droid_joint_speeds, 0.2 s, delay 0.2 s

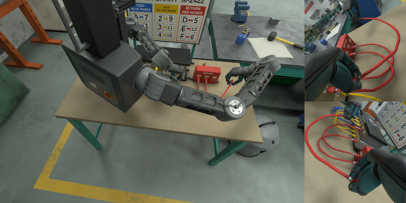R joints 51 67 -37 69 110 -101 -95, 499 -499 962, 6 3 -100, -7 100 2, 11, tips 16 31 124, 24 56 126, 6 58 125, -10 43 56. L joints 88 -6 -92 112 49 -88 83, 309 -206 964, 6 4 -100, -82 58 -2, 11, tips 14 -31 125, 24 -56 125, 6 -58 126, -10 -43 56. Torso joints 307. Base. Camera -304 -474 1652, 47 34 -82, 59 -81 0

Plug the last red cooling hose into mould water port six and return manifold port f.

[0.12, -0.16, -0.05, -0.03, -0.09, -0.17, -0.14, 1.00, 0.000, 0.000, 0.000, 0.000, 0.000, 0.000, 0.000, 0.000, 0.000, 0.000, 0.000, 0.000, 0.02, 0.23, 0.03, 0.01, 0.04, 0.32, -0.43, 1.00, 0.000, 0.000, 0.000, 0.000, 0.000, 0.000, 0.000, 0.000, 0.000, 0.000, 0.000, 0.000, 0.000, 0.000, 0.000, 0.00]
